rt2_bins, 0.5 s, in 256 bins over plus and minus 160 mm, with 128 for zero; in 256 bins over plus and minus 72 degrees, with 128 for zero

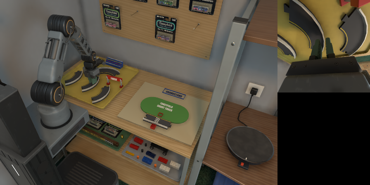R 459 92 61, 0 -1 -100, -9 -100 1, 15. Base. Camera -428 -750 975, 66 37 -65, 49 -87 0

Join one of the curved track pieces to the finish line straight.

0 128 128 124 128 128 128 214 128 128 128
